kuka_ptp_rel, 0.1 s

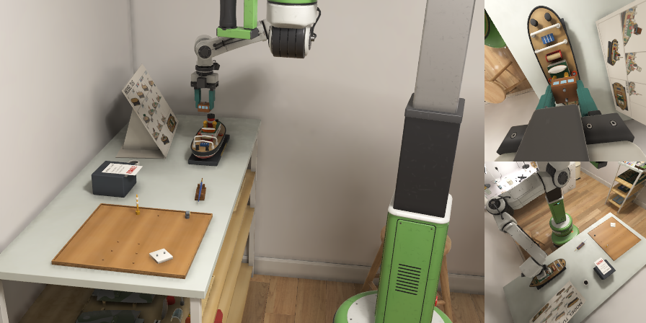R joints 81 90 -109 105 85 -71 -71, 749 -318 1031, 0 0 -100, 99 12 0, 43. Torso joints 577. Base. Camera -148 1606 1692, 33 -86 -39, -93 -37 2

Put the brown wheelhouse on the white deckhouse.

PTP_REL {A1 -0.18, A2 -0.26, A3 0.24, A4 -3.52, A5 0.70, A6 -0.46, A7 -5.39}
GRIP(40.7)
